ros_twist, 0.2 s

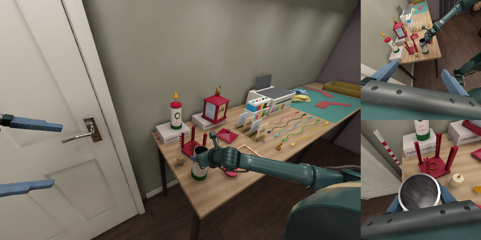R 499 -270 132, 75 11 -65, 15 -99 1, 70. L 384 150 413, 24 -81 -54, -91 1 -42, 110. Base. Camera 113 -31 615, 79 -29 -54, -35 -94 0

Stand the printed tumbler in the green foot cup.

right_twist: {linear: {x: 0.002, y: 0.005, z: 0.010}, angular: {x: 0.00, y: -0.02, z: 0.01}}
right_gripper: {position: 0.090}
left_twist: {linear: {x: 0.000, y: 0.000, z: 0.000}, angular: {x: 0.00, y: 0.00, z: 0.00}}
left_gripper: {position: 0.110}
cmd_vel: {linear: {x: 0.000, y: 0.000}, angular: {z: 0.00}}
